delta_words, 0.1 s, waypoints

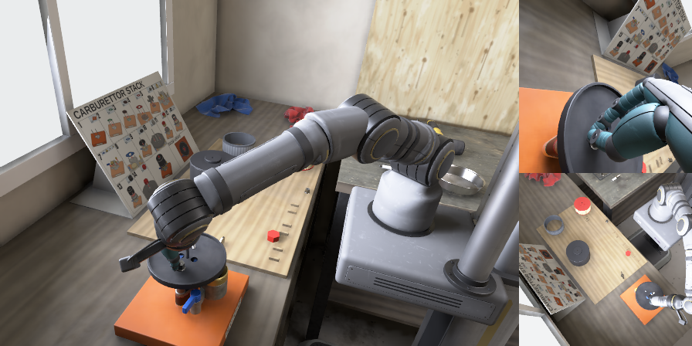R -102 463 482, 14 99 7, -43 -1 90, 0, tips 16 34 102, 17 42 104, 5 38 53. Base. Camera 1430, 4 49 87, 100 -9 0

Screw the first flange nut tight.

R right 2 tipright 1 open 11t496488502i497514502m500499507 B500500500
